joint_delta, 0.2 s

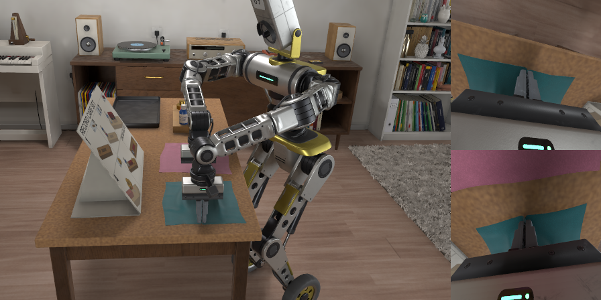R joints 93 -11 -110 56 -76 74 5, 474 100 14, 1 0 -100, -86 50 0, 2. L joints 95 30 -119 52 -69 73 -103, 585 288 14, 0 0 -100, 86 -50 0, 2. Torso joints 334. Base. Camera 1165 1122 691, -56 -72 -42, -80 60 5

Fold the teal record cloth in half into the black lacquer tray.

R497501498499499498499501 L496499499496501500498499 B500500500
